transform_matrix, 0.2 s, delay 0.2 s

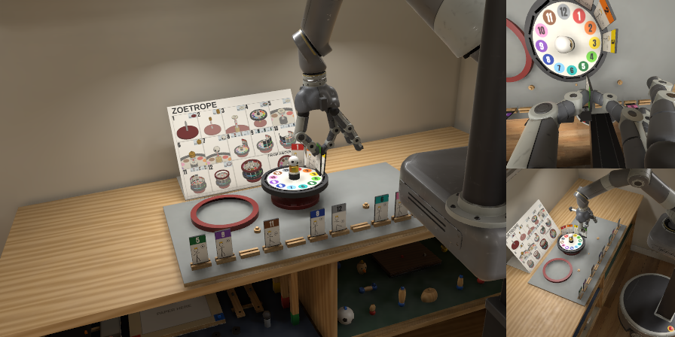R 573 187 955, 0 -5 -100, 3 -100 5, 0, tips 0 -12 175, 30 99 175, 0 8 177, -30 99 175. Base. Camera -548 529 1414, 91 -13 -40, -17 -98 -7
matrix: 0.999 0.032 -0.003 0.573 0.032 -0.998 -0.050 0.187 -0.004 0.050 -0.999 0.955; gripper: 0.000; thumb: 0.000 -0.012 0.175; index: 0.030 0.099 0.175; middle: 0.000 0.008 0.177; ring: -0.030 0.099 0.175
base: 0.000 0.000 0.000

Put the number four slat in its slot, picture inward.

matrix: 0.933 -0.361 -0.016 0.614 -0.361 -0.932 -0.030 0.157 -0.004 0.034 -0.999 0.932; thumb: 0.000 0.007 0.164; middle: 0.000 -0.024 0.158
